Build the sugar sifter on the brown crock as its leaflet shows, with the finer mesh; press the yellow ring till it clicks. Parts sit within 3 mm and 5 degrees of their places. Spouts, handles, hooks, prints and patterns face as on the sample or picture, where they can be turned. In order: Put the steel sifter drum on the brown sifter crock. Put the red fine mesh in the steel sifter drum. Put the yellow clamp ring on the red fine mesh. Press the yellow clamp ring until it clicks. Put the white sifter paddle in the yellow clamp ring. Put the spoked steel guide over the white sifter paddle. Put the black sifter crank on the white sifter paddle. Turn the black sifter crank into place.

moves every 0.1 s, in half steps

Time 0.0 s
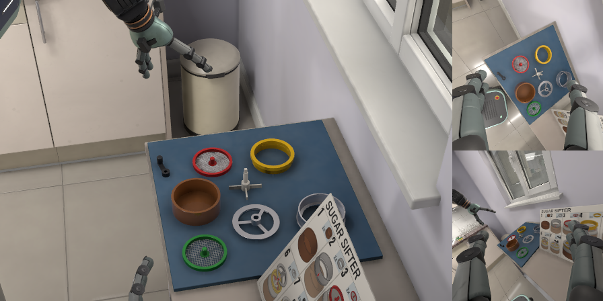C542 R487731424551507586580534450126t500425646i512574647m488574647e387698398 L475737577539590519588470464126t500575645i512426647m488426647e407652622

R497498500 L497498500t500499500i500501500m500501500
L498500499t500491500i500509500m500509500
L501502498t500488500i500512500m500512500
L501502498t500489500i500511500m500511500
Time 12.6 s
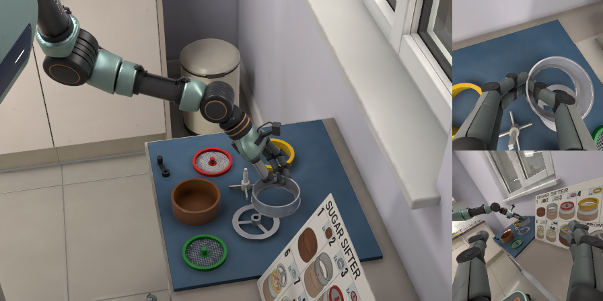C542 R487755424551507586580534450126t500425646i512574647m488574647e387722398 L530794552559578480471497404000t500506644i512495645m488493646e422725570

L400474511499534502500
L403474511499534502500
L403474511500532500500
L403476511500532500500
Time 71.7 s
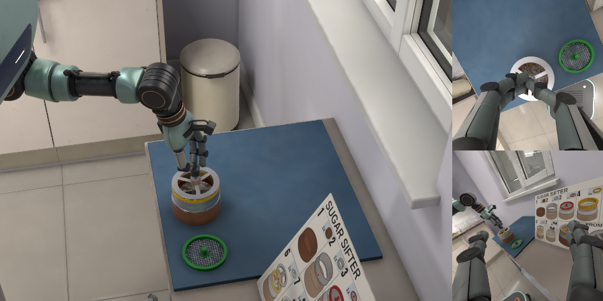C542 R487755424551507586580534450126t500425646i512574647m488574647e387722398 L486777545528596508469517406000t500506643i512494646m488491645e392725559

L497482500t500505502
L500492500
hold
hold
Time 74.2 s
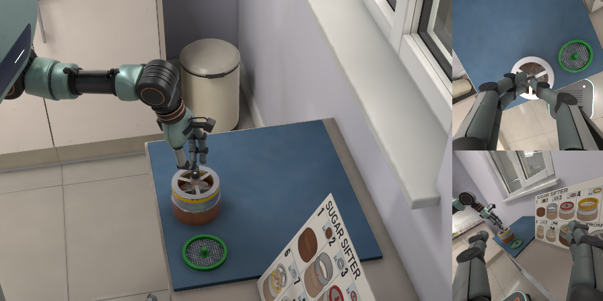C542 R487755424551507586580534450126t500425646i512574647m488574647e387722398 L485776546528596508469517406003t500511646i512491646m488491647e392725559

L499494502
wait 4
L499498502
hold
hold
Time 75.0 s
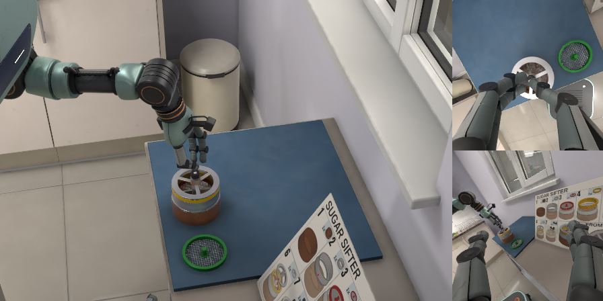C542 R487755424551507586580534450126t500425646i512574647m488574647e387722398 L486775546528596508469517406003t500511646i512491646m488491647e392725560

L500506503508500503500
L499512504516500505500
L498512503519500505500
L498512503519500505500
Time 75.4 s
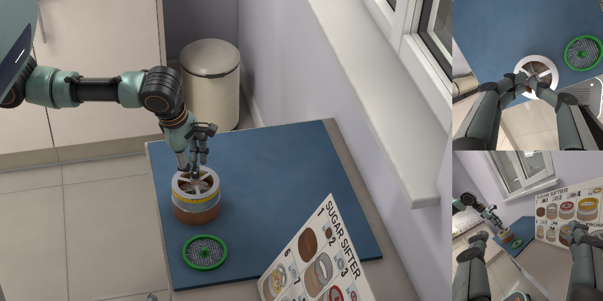C542 R487755424551507586580534450126t500425646i512574647m488574647e387722398 L486777547525595517468525408003t500511646i512491646m488491647e393726552

L500514503
L499516502504500501500
L498514503
L499514502
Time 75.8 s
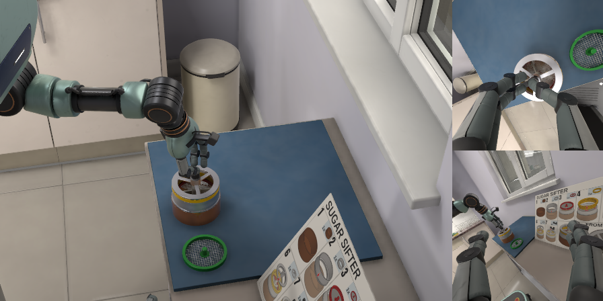C542 R487755424551507586580534450126t500425646i512574647m488574647e387722398 L486780547524595523468529410001t500509645i512491646m488491647e394726548

L499516502
L496518502t500505502
Lt500507504
Lt500510505
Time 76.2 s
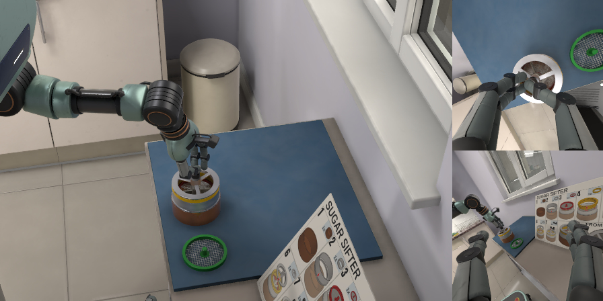C542 R487755424551507586580534450126t500425646i512574647m488574647e387722398 L486782547524594523468530410000t500503641i512491646m488491647e394726548

Lt500512506
Lt500514507
L498510503t500516507
L498504503t500517507
L498496503t500518507
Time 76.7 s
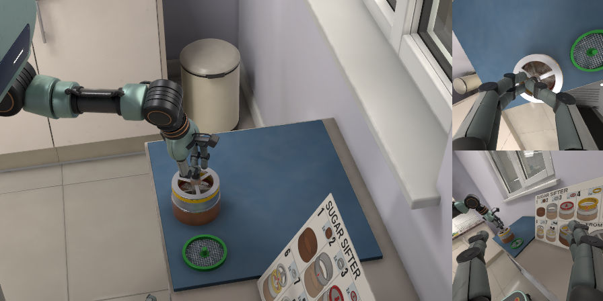C542 R487755424551507586580534450126t500425646i512574647m488574647e387722398 L486781547524594523468530410000t500506643i512491646m488491647e394726548

L496488502t500518507
L497480500t500516505
L496474499
L497474500t500504501
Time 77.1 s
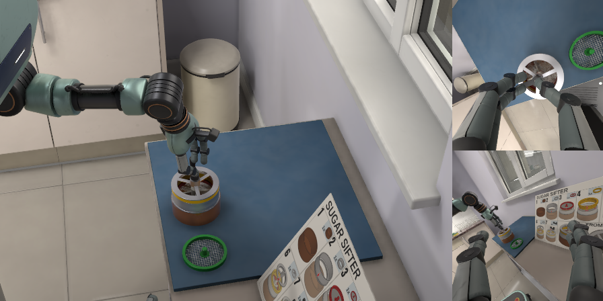C542 R487755424551507586580534450126t500425646i512574647m488574647e387722398 L486777547523595523468529410015t500523649i512491646m488491647e394726548

L497484500t500491497
L499494502t500488496
hold
Lt500495498
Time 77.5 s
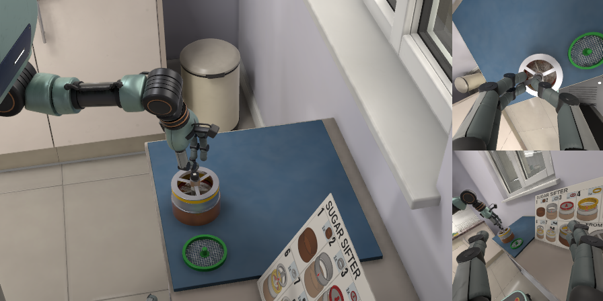C542 R487755424551507586580534450126t500425646i512574647m488574647e387722398 L486775547523595523468529410006t500513646i512491646m488491647e394726548

hold
hold
L495498506497496498500t500507500i500491500m500491500
L489498514495490494500t500516500i500483500m500483500
L480500525493484489500t500523500i500477500m500476500
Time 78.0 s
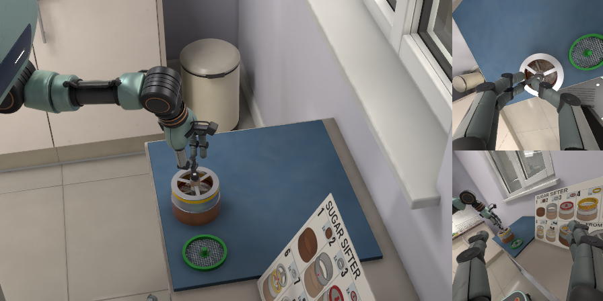C542 R487755424551507586580534450126t500425646i512574647m488574647e387722398 L485775548525594522472528408016t500518646i512484646m488484647e393726551

L474502533491478485500t500520500i500480500m500480500
L472502536489474481500
L469504540488470480500
L469506540488470480500
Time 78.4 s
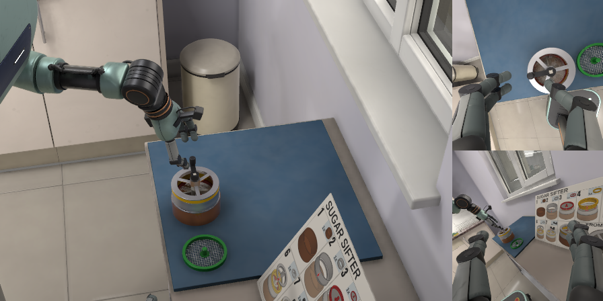C542 R487755424551507586580534450126t500425646i512574647m488574647e387722398 L479776556533592520494523403055t500537646i512465647m488465647e384720565

L472508536488470480500
L476514527489470481500
L484520518491474483500
L494518511493482487500
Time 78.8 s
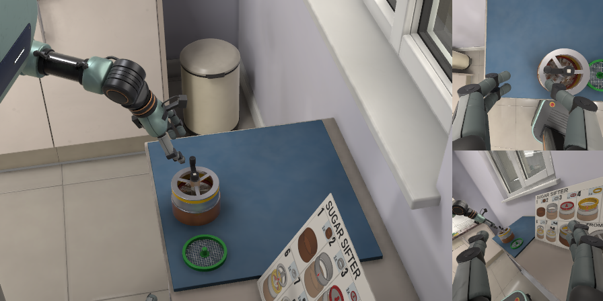C542 R487755424551507586580534450126t500425646i512574647m488574647e387722398 L475779562541589520518514403056t500537646i512464647m488464647e376714574

L508514506496488492500
L522508507498494496500
L534502509
L542500505
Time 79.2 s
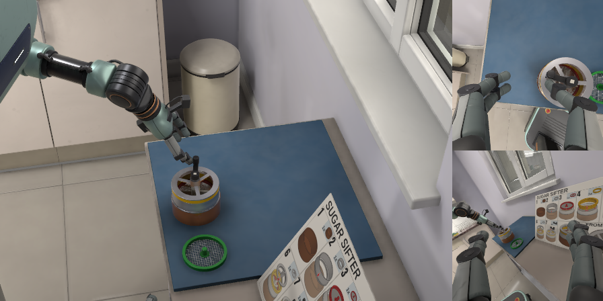C542 R487755424551507586580534450126t500425646i512574647m488574647e387722398 L479781564543588521524511403056t500537646i512464647m488464647e380715575

L550498498
L548498484
L540498471
L529498462
